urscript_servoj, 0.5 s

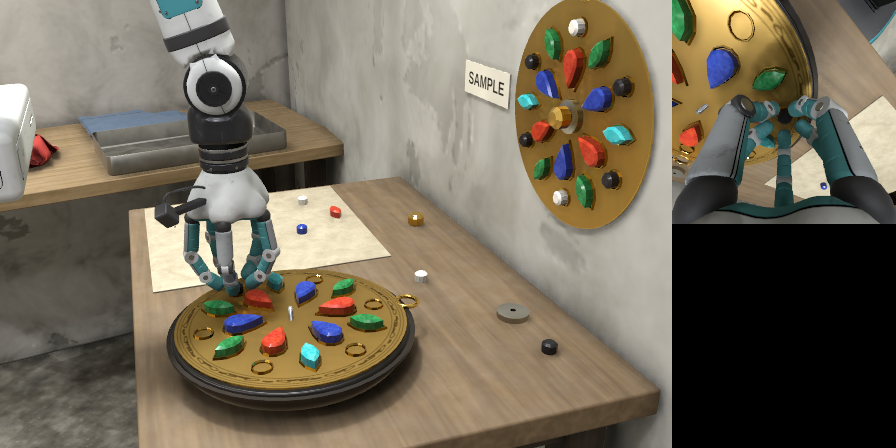R joints 17 26 137 -1 17 -86, 393 -100 66, 0 -1 -100, 34 94 -1, 28, tips 0 -22 147, 21 -7 147, 13 18 147, -13 18 146, -21 -7 146. Torso joints 748. Base. Camera 258 -916 470, 30 88 -38, 94 -33 -3
servoj([0.2904, 0.4536, 2.3874, -0.0171, 0.3010, -1.4996])
rq_move(209)
set_thumb([0.000, -0.022, 0.147])
set_index([0.021, -0.007, 0.147])
set_middle([0.013, 0.018, 0.147])
set_ring([-0.013, 0.018, 0.146])
set_little([-0.021, -0.007, 0.146])
set_torso([0.748])
set_base([0.000, 0.000, 0.0000])

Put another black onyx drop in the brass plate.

servoj([0.0367, 0.3897, 2.3764, -0.0064, 0.3753, -1.2894])
set_thumb([0.000, -0.022, 0.146])
set_middle([0.013, 0.019, 0.147])
set_little([-0.022, -0.007, 0.146])
set_base([0.000, 0.000, -0.0001])
